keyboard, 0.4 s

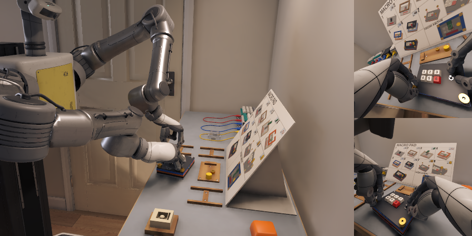R -5 436 866, 26 80 54, 96 -24 -10, 6, tips 17 40 134, 26 61 135, 7 63 135, -11 44 71. L -10 436 983, -1 100 0, -94 -1 -34, 5, tips 17 -39 134, 26 -60 135, 6 -62 135, -11 -45 62. Base. Camera 481, 1 30 95, 100 -2 0

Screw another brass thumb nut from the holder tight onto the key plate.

R> z21 middle 1 -1 0 L> a1 w2 e41 x5 thumb -1 0 0 ring 0 -1 -1
